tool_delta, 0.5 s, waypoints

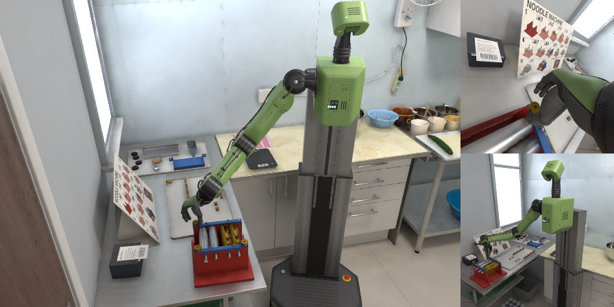R -181 975 1188, 2 100 -2, -77 2 64, 50, tips 15 15 124, 24 79 125, 6 79 125, -10 40 66. Base. Camera 1973, -2 49 87, 100 3 0

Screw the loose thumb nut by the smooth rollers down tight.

R499493499498500468491t500505500i500494500m500494500r500500500 B500500500
